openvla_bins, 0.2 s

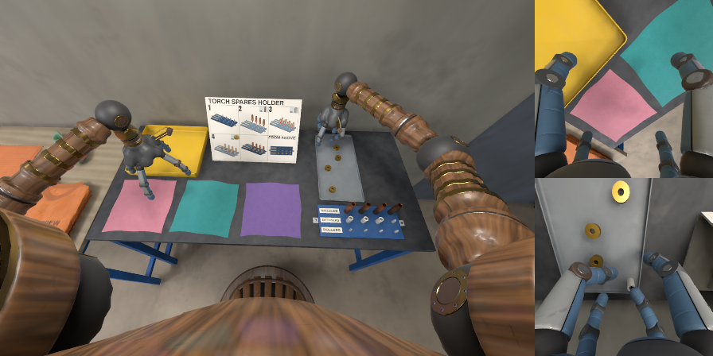R 297 -212 1016, 0 51 86, -68 -63 37, 38, tips 0 -28 179, 60 0 190, 0 29 179, -61 0 190. L -424 -27 808, 0 51 86, 100 3 -2, 195, tips 0 110 179, 110 0 179, 0 -110 179, -110 0 179. Base. Camera 847, 0 -51 -86

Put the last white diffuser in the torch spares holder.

128 128 129 128 128 128 49 128 128 128 127 128 127 128 128 128 128 128 128 128 128 128 128 128 128 255 128 128 128 128 128 128 128 128 128 128 128 128 128 128 128
